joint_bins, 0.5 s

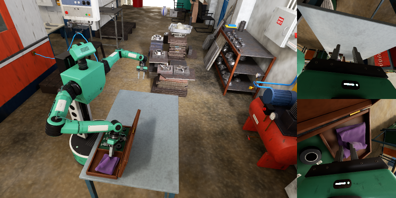R joints 106 56 -122 107 -111 91 -134, 565 -434 834, 7 -53 -85, 10 -84 53, 21. L joints 108 101 -99 121 121 -78 124, 402 422 952, 15 -57 -81, 97 26 -1, 41. Torso joints 528. Base. Camera 1045 -1007 1899, -28 74 -62, 92 38 4

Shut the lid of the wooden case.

144 156 157 117 185 120 81 103 128 128 128 128 128 128 128 95 128 128 128 128
